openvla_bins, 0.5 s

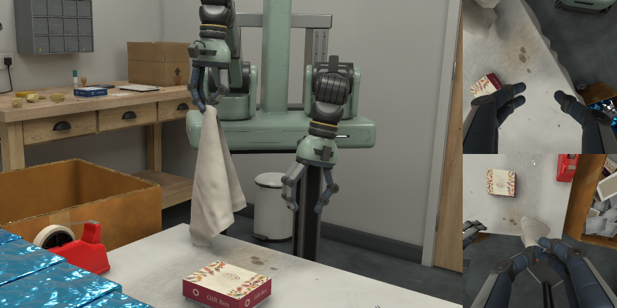R -53 -108 1230, -8 99 15, -89 -14 44, 0, tips 0 -4 145, 12 6 147, -12 2 146. L 158 106 1163, -20 97 12, 93 15 34, 45, tips 0 31 146, 12 -30 147, -12 -31 147. Camera 1259, 2 -97 -23

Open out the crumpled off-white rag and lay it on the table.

128 128 128 128 128 128 0 128 128 128 128 128 128 128 128 128 123 136 136 145 95 146 91 128 128 128 128 128 128 128 128 128
